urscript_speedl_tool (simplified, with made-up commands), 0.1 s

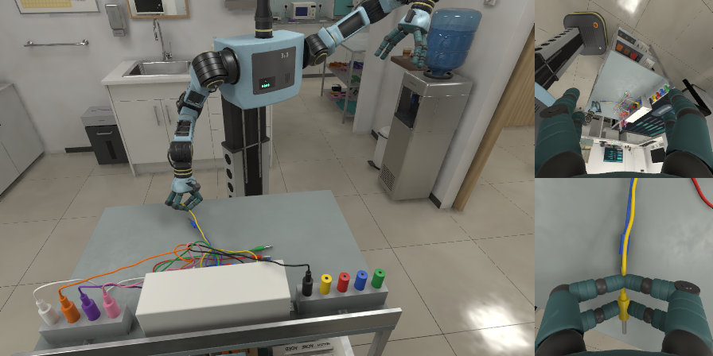R -295 705 804, -3 96 -29, -69 -23 -69, 0, tips 18 -5 107, 19 6 108, -19 11 106, -19 -11 107. L 408 228 977, -33 91 -23, 57 0 -82, 112, tips 19 66 131, 19 -66 131, -19 -66 131, -19 66 131. Base. Camera 734, 0 57 82, 100 1 0

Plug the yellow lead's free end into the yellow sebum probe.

right: speedl(in_tool([0.118, 0.040, -0.027, -0.75, -0.03, -1.13]), a=5)
right: rq_move(255)
right: set_thumb([0.000, 0.000, 0.000])
right: set_index([0.000, 0.000, 0.000])
right: set_middle([0.000, 0.000, 0.000])
right: set_ring([0.000, 0.000, 0.000])
left: speedl(in_tool([0.006, 0.000, -0.001, 0.00, 0.00, 0.00]), a=5)
left: rq_move(0)
left: set_thumb([0.000, 0.000, 0.000])
left: set_index([0.000, 0.000, 0.000])
left: set_middle([0.000, 0.000, 0.000])
left: set_ring([0.000, 0.000, 0.000])
set_base([0.000, 0.000, 0.00])
